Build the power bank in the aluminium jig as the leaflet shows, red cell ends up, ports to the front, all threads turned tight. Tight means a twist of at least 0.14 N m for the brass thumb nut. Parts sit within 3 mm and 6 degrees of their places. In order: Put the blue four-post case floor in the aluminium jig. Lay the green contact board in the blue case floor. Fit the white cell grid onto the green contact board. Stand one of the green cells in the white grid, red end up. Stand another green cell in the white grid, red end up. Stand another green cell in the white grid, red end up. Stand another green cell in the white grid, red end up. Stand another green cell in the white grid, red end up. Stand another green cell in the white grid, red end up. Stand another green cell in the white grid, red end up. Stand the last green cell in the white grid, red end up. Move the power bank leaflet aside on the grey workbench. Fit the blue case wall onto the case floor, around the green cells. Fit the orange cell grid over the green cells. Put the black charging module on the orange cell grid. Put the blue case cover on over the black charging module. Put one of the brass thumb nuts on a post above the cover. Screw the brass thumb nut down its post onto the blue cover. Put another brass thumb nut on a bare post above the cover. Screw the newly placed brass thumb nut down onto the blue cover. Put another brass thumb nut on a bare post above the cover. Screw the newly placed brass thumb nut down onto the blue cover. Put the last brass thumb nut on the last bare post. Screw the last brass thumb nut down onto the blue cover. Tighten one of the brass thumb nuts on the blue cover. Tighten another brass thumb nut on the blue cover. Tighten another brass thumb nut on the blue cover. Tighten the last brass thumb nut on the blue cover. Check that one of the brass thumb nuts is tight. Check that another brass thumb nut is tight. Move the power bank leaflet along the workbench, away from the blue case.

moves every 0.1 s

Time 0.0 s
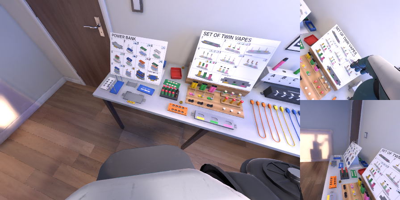C556 R634526321500600500488500599096t515488623i521606624m504606625r487607622l472604602e624534244 E494554

R498498500
R498499501
R498501503
R497505507499498499500
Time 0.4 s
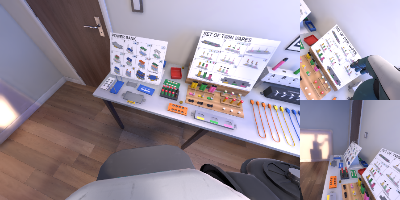C556 R633527322500600500488500599096t515488623i521606624m504606625r487607622l472604602e624535244 E494554

R495511512498497499500
R493515516498496499500
R491520520498495499500
R489525524498495498500
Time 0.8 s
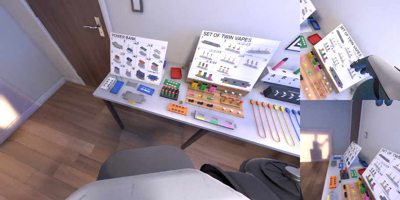C556 R631534329501600497482503598096t515488623i521606624m504606625r487607622l472604602e624538249 E494554

R486530527497494498500
R483534529497493498500e498527527
R480537530497492497500
R476540531498490498500
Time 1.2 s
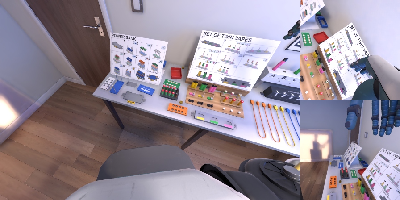C556 R625547339505600493474508596096t515488623i521606624m504606625r487607622l472604602e623549260 E494554

R472544532498490498500
R469546530498490498500
R465547529498490498500
R461548526499489499500
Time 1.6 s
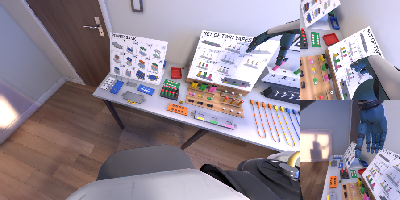C556 R612569353509599491458512590096t515488623i521606624m504606625r487607622l472604602e618565272 E494554

R458548524499489500500
R456547520500490500500
R453545517501490500500
R452543513501490500500
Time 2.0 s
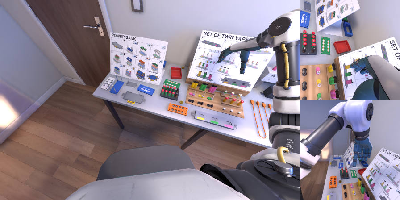C556 R596587360510599492447512584096t515488623i521606624m504606625r487607622l472604602e608582280 E494554

R450542511501491501500
R450538508501492502500
R452533505502492502500
R453530502502493503500
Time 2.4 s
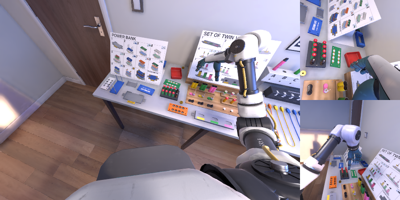C556 R574605364508600495436509576096t515488623i521606624m504606625r487607622l472604602e594599285 E494554

R456527499502494503500
R459523497502495503500
R462519497502495503500
R465516496502496503500
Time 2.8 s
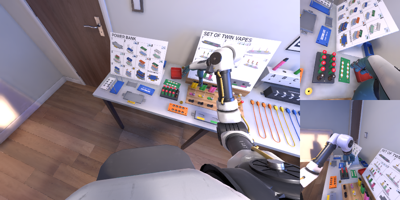C556 R557615364504600498430504571096t515488623i521606624m504606625r487607622l472604602e580610284 E494554

R470512496501497502500
R474510495501498502500
R479507496501498502500
R483505496
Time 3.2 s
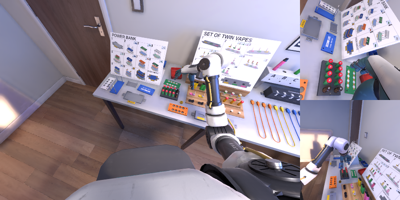C556 R548620362501600499428501569096t515488623i521606624m504606625r487607622l472604602e571616283 E494554

R488502497501499501500
R493501498
hold
hold
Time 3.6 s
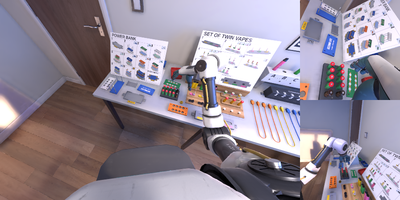C556 R545621362500600500427500569096t515488623i521606624m504606625r487607622l472604602e568618282 E494554

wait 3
R499497499
R498496498
hold
hold
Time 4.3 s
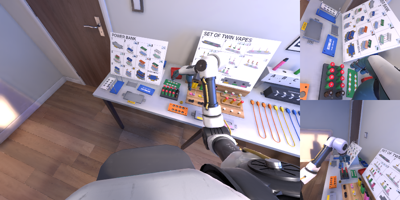C556 R545620362500600500427500569096t515488623i521606624m504606625r487607622l472604602e567617283 E494554

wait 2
Ri501500500r500494501l500499500
Ri502500500m501500500r500467498l502482507
Rm502500500r502438474l505451500
Ri502500500r502444453l507437475
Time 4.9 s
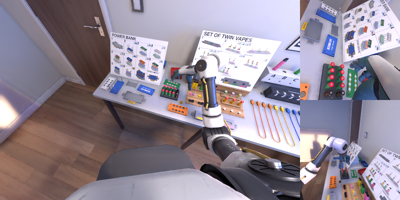C556 R545620362500600500427500569096t515488623i523605624m505606625r487571618l474583609e567617283 E494554

Rr503469452l505456455
Rl503483458
Rl500499479
Rl501500496
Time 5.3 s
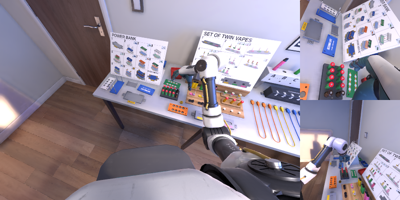C556 R545620362500600500427500569096t515488623i524605624m506606625r490540571l478538562e567617283 E494554

Rr501500498l501500498 B500501503
B500505513
R499498499r500500498 B499512528
Rr500500498l500501499 B498519544
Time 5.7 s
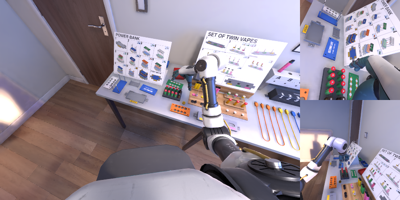C556 R544620362500600500427500569096t515488623i524605624m506606625r490540569l479538560e566617283 E494554

Rr500500498 B497523556
B496527566
Rr500500499 B496529571
B496530571
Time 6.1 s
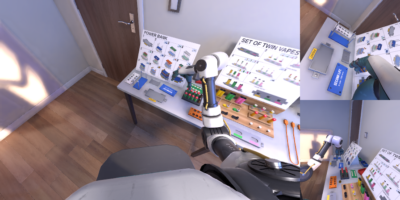C556 R545620362500600500427500569096t515488623i524605624m506606625r490540567l479539560e564617284 E494554

B496529568
B496526562
B497521552
B498515538
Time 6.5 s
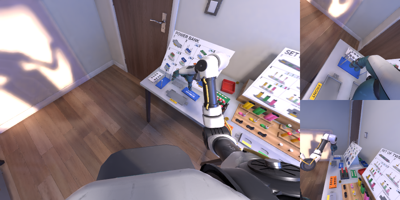C556 R546620362500600500427500569096t515488623i524605624m506606625r490540567l479539560e569617282 E494554

B499509522
hold
hold
hold
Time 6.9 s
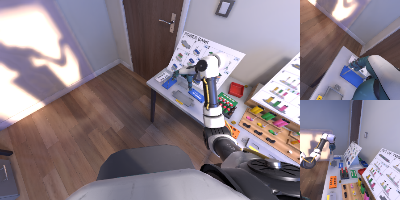C556 R546620362500600500427500569096t515488623i524605624m506606625r490540567l479539560e569617282 E494554

hold
hold
hold
hold
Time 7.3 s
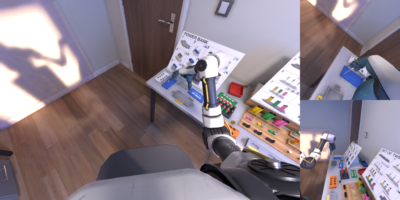C556 R545620362500600500427500569096t515488623i524605624m506606625r490540567l479539560e568617283 E494554

hold
R496498511t500504501i500494501m500495500
R492498524t500512501i500485501m500488500
R488498535500501500500t500511501i500486501m500488500
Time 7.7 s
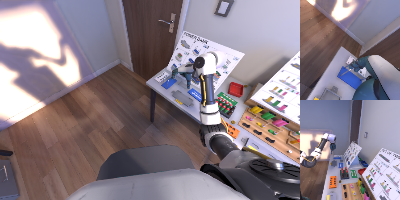C556 R544620365500600500427500569096t515490624i524601625m506604625r490540567l479539560e563616287 E494554

R486499541t500513500i500489500m500488500
R486498544t500505500i500496500m500495500
R486498545501501500500t500506500i500497500m500495500
R487500544t500505500i500499500m500498500
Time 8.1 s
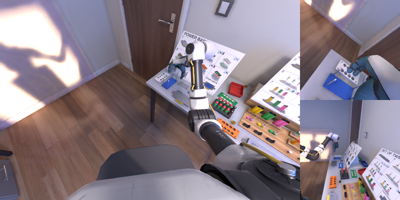C556 R539620384500600499428500569071t515504624i524588626m506590625r490540567l479539560e552608300 E494554

R487504540501501499500t500514500i499495500m500494500r500501498l500500498
R491511528501501499500t500505500i500498500m500497500r500500499l500499500
R495516514t500498500i500501500l500500501
R499512504i500502500l500500501
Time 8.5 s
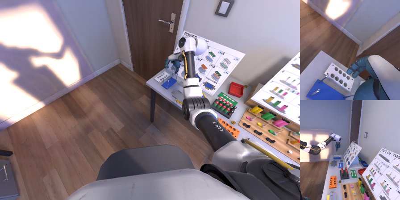C556 R535625396500600499429501570060t515511624i524585626m506586625r490540566l479539559e546600307 E494554

R499503500
hold
hold
hold
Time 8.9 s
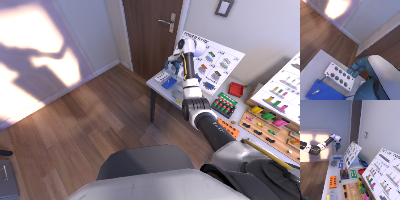C556 R535626397500600500429500570064t515507624i523587626m506586625r490540566l478539560e546600307 E494554

R498509498
R497520498500501500500
R498527497
R499527498
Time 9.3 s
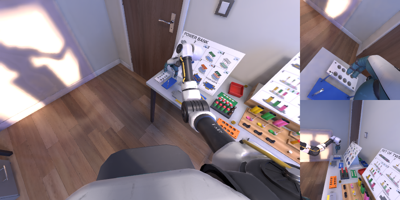C556 R534633397500600500429500571064t515507624i523587626m506586625r490540566l478539560e545602305 E494554

R499527499
R499527499
R499524499
R499520498
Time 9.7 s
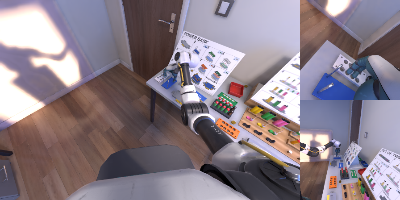C556 R534645397500600500429500571064t515507624i523587626m506586625r490540566l478539560e545604303 E494554

R499511498
R500503499
hold
hold
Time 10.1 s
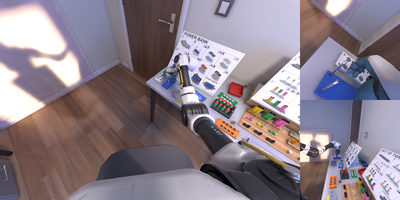C556 R534648397500600500430500571064t515507624i523587626m506586625r490540566l478539560e545605303 E494554

R499498499
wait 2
R499506499
R499514499
R499516499
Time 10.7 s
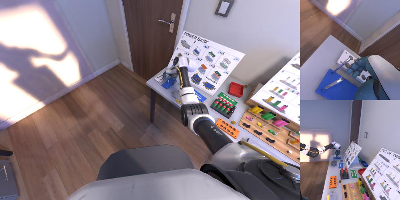C556 R534652397500600500429500571064t515507624i523587626m506586625r490540566l478539560e545605303 E494554

R500512499
R500506499
hold
hold
Rt500505500i500496500m501495500
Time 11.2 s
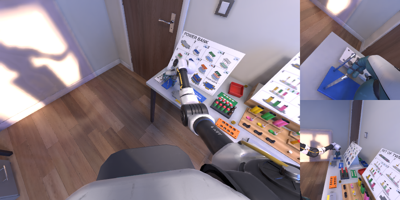C556 R534655397500600500429500571064t515507624i523587626m506586625r490540566l478539560e545605303 E494554

hold
Rt500505500i500496500m500495500
Rt500499500i500496500m500495500
Rt500499500i500496500m500495500
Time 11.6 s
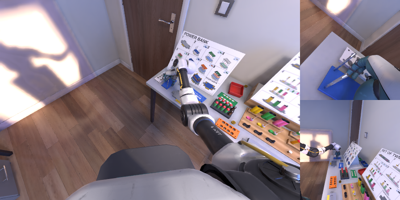C556 R534655397500600500430500571055t515511624i523582626m506581625r490540566l478539560e545605303 E494554

Ri500496500m500499500
Ri500495500m500501500
Ri500495500
Rt500502500i500499500m500499500
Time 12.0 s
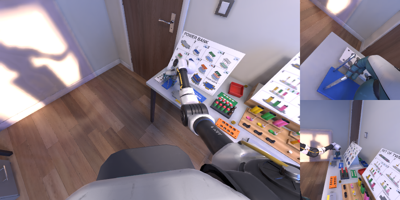C556 R534655397500600500430500571055t515509624i523577626m506580626r490540566l478539560e545605303 E494554

Rt500509499i500498499m500495499r500501499l500500499
Rr500501498l500500498
Ri500496499m500496499
Rt500508500i500496500m500496500r500500498l501500498
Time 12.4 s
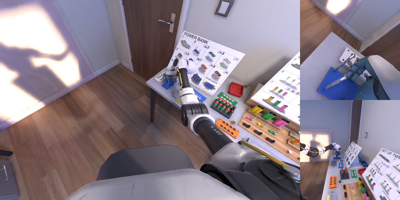C556 R535655397500600500430500571047t515514624i523576625m507576625r490541564l478539558e545605303 E494554

Ri500496500m500496500
Rt500506500i500496500m500495500
R499501498t501508499i500496499r500500499l500501499
R499501498t501509499i500496500m500495499r500501498
Rt501510499l500501499
Rt501511499i499496500m499494499l500500499
Rt501513498m499494498r499500499l500500499
hold
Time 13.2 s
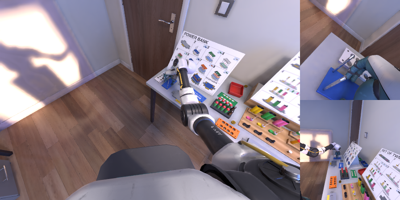C556 R534654397500600500430500571041t515516624i523571625m506574625r490541561l478540555e545605303 E494554

Rt501515498i500495499m500493498r500500498l500500499
Rt502516497i500494499m500492498
Rt502517497l501501499
Rt502519496i499493498m500491497r500501499l501501499
hold
Rt502521496i499492498m500490497r499501499l500500499
hold
Rt502523495i499491498m500489497r500500499l500500499
Rt502524495i499490498m499488497r500500499
Rt502526494m499488496r500501498l500500499
R500494497500501500500
R501480495500504500500t503528493i499489497m500487496l500501499
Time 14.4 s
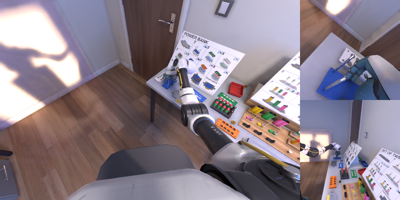C556 R534654397500600500430500571041t514517624i523572625m506574625r490543557l478541552e545605303 E494554

R504474492500509500500
R506480488500515500500
R508493484500518500500
R508497484500519500500
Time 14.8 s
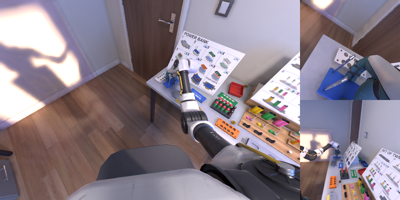C556 R537647392500600500445500583041t514517624i523571625m507574625r490543556l478542552e545612296 E494554

R508498485500520500500
R508498486500520500500
R508498485500520500500
R508498485500519500500
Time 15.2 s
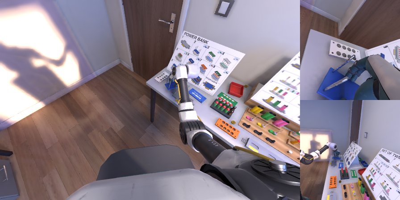C556 R541647387499600500471500596041t514517624i523572625m507574625r490543556l478542552e544619287 E494554

R509498484500519499500
R509498485499520499500
R508498485499520500500
R508498485500520500500
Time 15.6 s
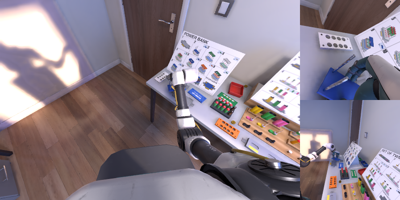C556 R544647382499600500495500600041t514517624i523572625m507574625r490543556l478542552e542623281 E494554

R509498484500519499500
R509498484500520499500
R508498485500520500500
R508499485499520500500
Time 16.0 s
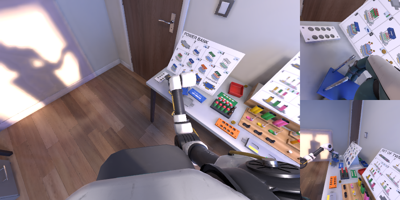C556 R549647375499600500527500596041t514517624i523571625m507574625r490543556l478542552e539625276 E494554

R508498484499519500500
R509498484500519499500
R509498485500520499500
R509498485500520500500
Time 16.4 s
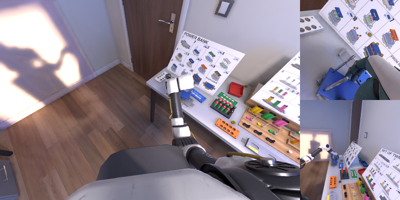C556 R553647369500600500553500585041t514517624i523571625m507574625r490543556l478542552e536626273 E494554

R507500486499518500500
R506504489499514500500
R503505493500509500500
hold
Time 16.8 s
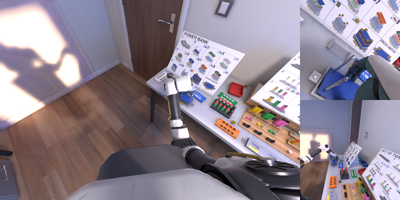C556 R556649364499600500569501572041t514517624i523571625m507574625r490543556l478542552e535627271 E494554

hold
hold
R499499500499500499500
R499500500499502498500
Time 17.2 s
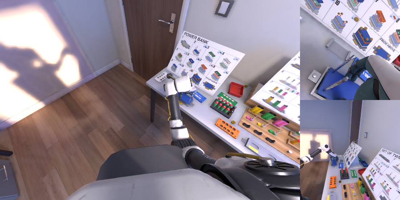C556 R556650364499600500570501571041t514517624i523571625m507574625r490543556l478542552e535627271 E494554

R498500500500503498500
R498500500
hold
hold
R500499499
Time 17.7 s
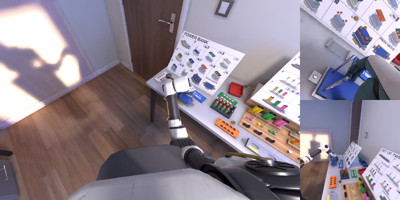C556 R556651365501600499572500570041t514517624i523571625m507574625r490543556l478542552e534627271 E494554

R500500499
R499501499
R499501499
hold
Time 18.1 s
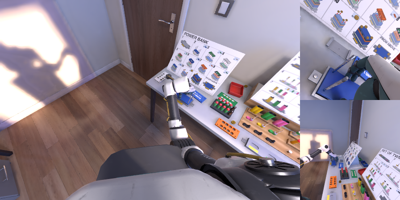C556 R556652365501600499572500570041t514517624i523571625m507574625r490543556l478542552e534627271 E494554

hold
hold
R499499499
R499500499
R499501499
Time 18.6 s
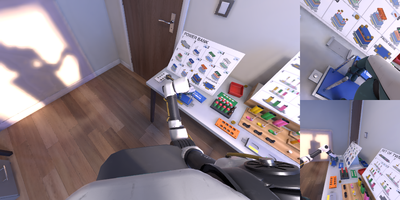C556 R556652365501600500572500570041t514517624i523571625m507574625r490543556l478542552e534627271 E494554

hold
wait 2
Rt503524494i499491498m499488496
Rt502511499i499500500m499497499r500498503l500500501
Rt502497500i500510501m500507500r500498507l501498504
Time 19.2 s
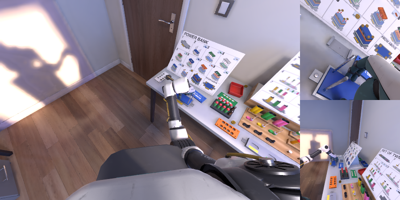C556 R556653365501600500572500570041t514517624i523572625m506575625r490543557l478542552e534627271 E494554

Rt501491500i501513500m500511500r500498508l501497507
Rt501489500i501513500m500511500r500499506
Rt500492500i500506500m500506500r500499503l500499504
Rt500497500r500500502
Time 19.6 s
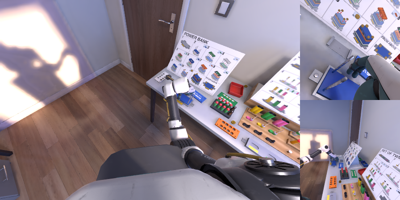C556 R556653365501600500572500570062t515508624i524585625m506586625r490540565l479539559e534627271 E494554

Rr500500501
R500490499t500505500i500499500m500499500
R501475499t501515499i500494500m500494499r500500498l501500499
R506460499t500504500i500496500m500496500r500499500l501500500
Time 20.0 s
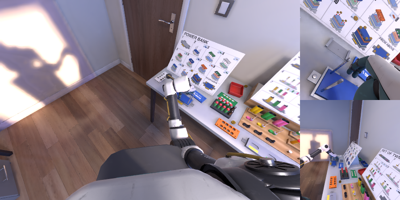C556 R556649365501600499572500570056t515513624i523584626m506584625r490540566l478539559e534627272 E494554

R514451499t500507500i500496500m500495500r500500499
R526452499500501500500t500495501i501500500m500500501r500500501l500500501
R538459499t500496500
R547472498500501500500i500501500m500501500
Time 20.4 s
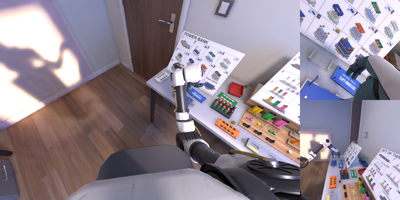C556 R566631365501600500572499569052t515514625i524581626m506581626r490540566l479539560e543624279 E494554

R553483497500501500500
R555491497500502500500
R556495498500502500500
R556497498500502500500
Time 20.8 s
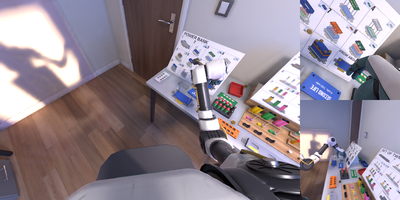C556 R589627364501600500574500567054t515512624i524582626m506581625r490540566l479539560e568620279 E494554

R555498498
R557498498501502500500
R555499497
R554503497501502500500
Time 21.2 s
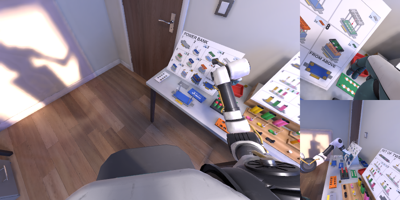C556 R612627364500600500575500566055t515512624i524582626m506581625r490540566l479539560e590610273 E494554

R552511498
R545523499500501500500
R536536498
R523541498501501499500
